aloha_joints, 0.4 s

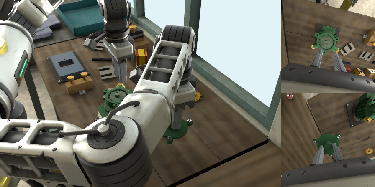R joints 102 28 -91 94 -79 94 -125, 452 -93 202, 0 1 -100, -19 98 1, 29. L joints 125 39 -112 123 114 -78 95, 338 124 199, 0 1 -100, -31 95 1, 34. Torso joints 374. Base. Camera 326 -605 679, 8 79 -60, 99 -12 -3
[2.188, 0.677, -1.950, 2.148, 1.985, -1.359, 1.654, 0.31, 1.787, 0.496, -1.587, 1.632, -1.371, 1.642, -2.189, 0.26, 0.374, 0.000, 0.000, 0.000]

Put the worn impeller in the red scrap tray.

[2.171, 0.627, -1.942, 2.175, 1.980, -1.319, 1.749, 0.31, 1.787, 0.523, -1.589, 1.612, -1.382, 1.650, -2.218, 0.00, 0.374, 0.000, 0.000, 0.000]
